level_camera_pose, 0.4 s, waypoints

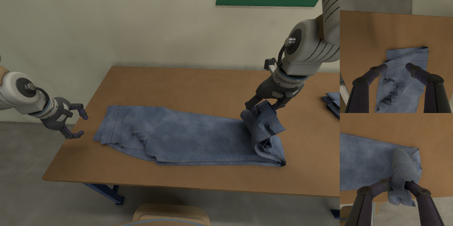R 284 321 289, 16 97 20, 99 -15 -6, 2, tips 0 -12 144, 0 7 144. L -310 399 293, 3 94 34, 6 -35 94, 39, tips 0 28 146, 0 -27 147. Base. Head 3 49. Camera 1319, 0 75 66, 100 0 0
R571580322516597520599485494002t500500500i500500500 L422600323503594534506465594039t500500500i500500500 B500500500 E500500

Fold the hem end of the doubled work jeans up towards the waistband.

R572581322515597520599485494000t500529481i500461470 L423599323502594534506466594039t500499500 B500507500
